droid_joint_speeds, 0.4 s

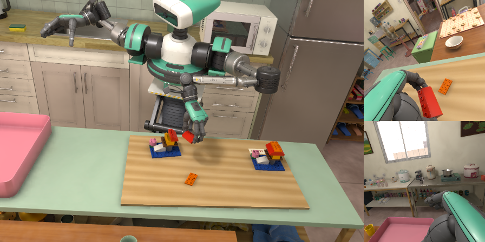R joints 70 116 -20 142 64 -90 127, 388 -426 1225, 77 -11 -63, 6 -97 24, 96, tips 15 -12 123, 21 106 124, 4 106 125, -13 107 122, -28 104 102. L joints 107 47 -97 127 56 -105 124, 472 163 952, 14 -2 -99, -68 -73 -8, 58, tips 15 -10 124, 24 -83 125, 6 -83 125, -10 -42 56, -22 -42 51. Torso joints 214. Base. Camera 1468 273 1677, -83 -13 -55, -21 97 10

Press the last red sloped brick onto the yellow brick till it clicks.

[-0.01, 0.00, -0.01, 0.01, -0.02, 0.00, 0.02, 0.00, 0.000, 0.000, 0.000, 0.000, 0.000, 0.000, 0.000, 0.000, 0.000, 0.000, 0.000, 0.000, 0.000, 0.000, 0.000, -0.08, -0.51, 0.09, -0.05, 0.15, 0.03, -0.22, 0.55, 0.000, 0.000, 0.000, 0.000, 0.000, 0.000, 0.000, 0.000, 0.000, 0.000, 0.000, 0.000, 0.000, 0.000, 0.000, 0.005, 0.000, 0.000, 0.000]
